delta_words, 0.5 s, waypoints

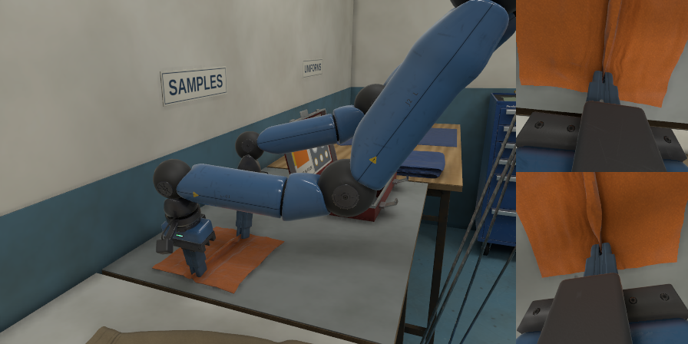R -50 440 947, -11 97 -22, -89 0 46, 3. L -140 439 774, 11 97 21, 89 0 -46, 2. Base. Camera 457, -1 28 96, 100 3 0

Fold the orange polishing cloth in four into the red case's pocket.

R up 49 away 1 tipaway 1 close 1 L left 1 up 49 tipaway 0 close 1 B500501500
